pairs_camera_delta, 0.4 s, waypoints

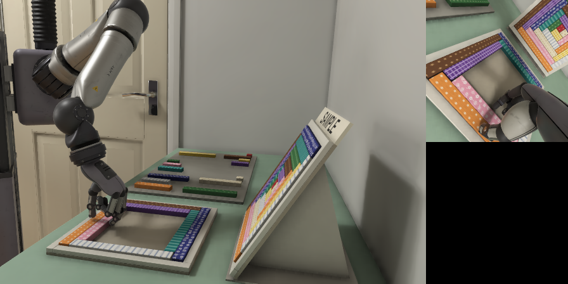R -215 146 655, -30 92 24, 93 34 -13, 18, tips 13 17 105, 12 60 105, 6 37 62, -8 34 55. Base. Camera 302, 3 -98 -19

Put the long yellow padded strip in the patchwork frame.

position x=+54 y=-48 z=+138 rotation rx=+3.0 ry=-20.4 rz=-7.6 grip=+1 thumb thumb_x=+0 thumb_y=+0 thumb_z=+0 index index_x=+0 index_y=+1 index_z=+0 middle middle_x=+0 middle_y=+0 middle_z=+0 ring ring_x=+0 ring_y=+0 ring_z=+0 | base forward=+0 left=+0 turn_left=+0.0
